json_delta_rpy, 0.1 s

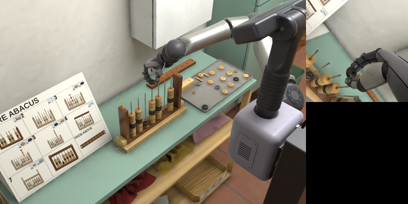R 517 5 235, 0 0 -100, 100 8 0, 22, tips 12 21 104, 20 56 105, 5 56 105, -8 35 50. Base. Camera -266 753 1086, 54 -52 -66, -69 -72 0

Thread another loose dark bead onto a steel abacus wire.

{"arm": {"position": {"x": -1.6, "y": 10.1, "z": -1.0}, "rotation": {"roll": -0.1, "pitch": 0.1, "yaw": -0.8}, "grip": 0.09}}
